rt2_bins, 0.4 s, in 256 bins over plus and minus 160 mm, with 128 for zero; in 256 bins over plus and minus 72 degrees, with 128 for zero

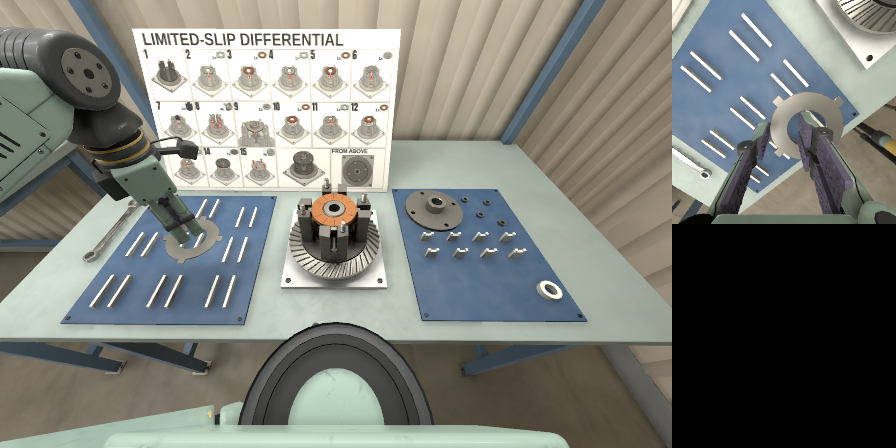R 502 288 138, 0 1 -100, -71 -70 -1, 35. Base. Head 0 50. Camera 233 0 459, 64 0 -77, 0 -100 0

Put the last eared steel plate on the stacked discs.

0 150 44 160 128 128 128 194 128 128 128 128 128
